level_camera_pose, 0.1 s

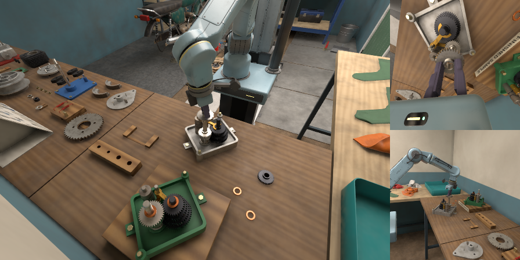R 24 370 426, 16 99 5, 28 0 -96, 21. Base. Camera 538, -2 72 69, 100 3 0
R506593356516599505528500404021 B500500500

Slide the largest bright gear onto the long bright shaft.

R506594356516599505528500404000
